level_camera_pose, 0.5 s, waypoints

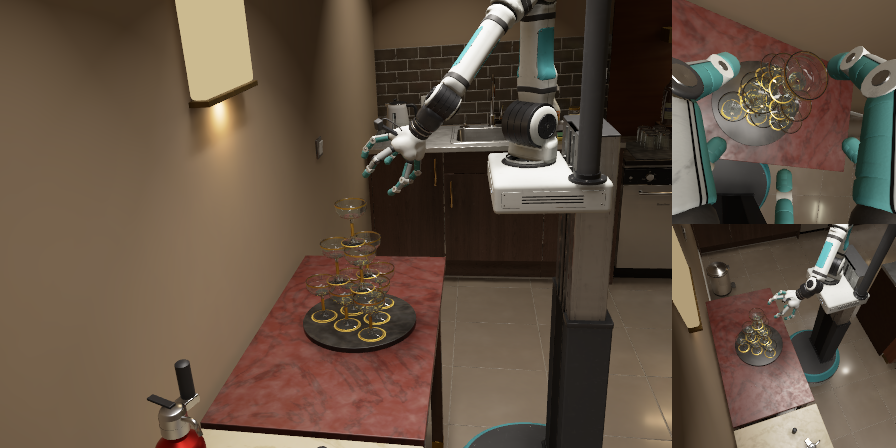R 92 449 1579, -59 74 33, 67 21 71, 120, tips 0 -68 147, 64 -21 147, 40 56 147, -40 55 147, -64 -21 147. Camera 954, -3 35 94, 100 8 0
R523612645441574533567521571120t500500500i500500500m500500500r500500500l500500500

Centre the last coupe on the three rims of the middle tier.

done
